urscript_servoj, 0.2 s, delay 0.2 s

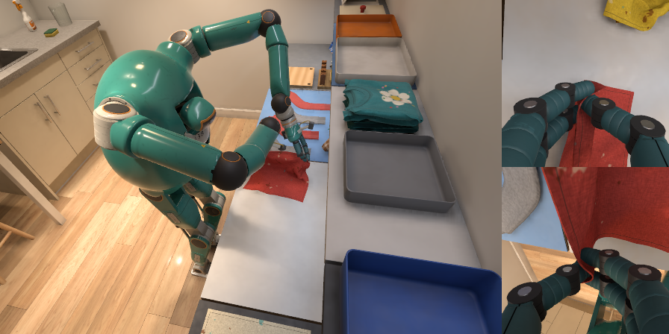R joints 84 32 -87 99 -80 53 -14, 326 80 108, -27 40 -88, -6 -91 -40, 0, tips 0 -2 144, 12 3 146, -12 3 147. L joints 103 46 -118 107 -132 32 23, 507 76 109, 44 -27 -86, -4 -96 28, 0, tips 0 2 144, 12 0 146, -12 -1 146. Torso joints 485. Base. Camera 526 -729 877, -20 67 -71, 97 22 -7
servoj([1.4613, 0.5526, -1.5114, 1.7281, -1.4014, 0.9319, -0.2372]) # right
rq_move(255) # right
set_thumb([0.000, -0.002, 0.144]) # right
set_index([0.012, 0.003, 0.146]) # right
set_middle([-0.012, 0.003, 0.147]) # right
servoj([1.7932, 0.8023, -2.0641, 1.8642, -2.3087, 0.5653, 0.4046]) # left
rq_move(255) # left
set_thumb([0.000, 0.002, 0.144]) # left
set_index([0.012, 0.000, 0.146]) # left
set_middle([-0.012, -0.001, 0.146]) # left
set_torso([0.485])
set_base([0.000, 0.000, 0.0000])

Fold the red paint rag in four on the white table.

servoj([1.3879, 0.6784, -1.5095, 1.8401, -1.4462, 0.8470, -0.2667]) # right
rq_move(254) # right
set_thumb([0.000, 0.025, 0.126]) # right
set_index([0.012, -0.018, 0.134]) # right
set_middle([-0.012, -0.022, 0.132]) # right
servoj([1.8349, 0.6598, -2.0703, 1.8198, -2.2472, 0.6431, 0.4065]) # left
set_thumb([0.000, -0.023, 0.126]) # left
set_index([0.012, 0.023, 0.132]) # left
set_middle([-0.012, 0.021, 0.132]) # left
set_base([0.000, 0.000, -0.0002])
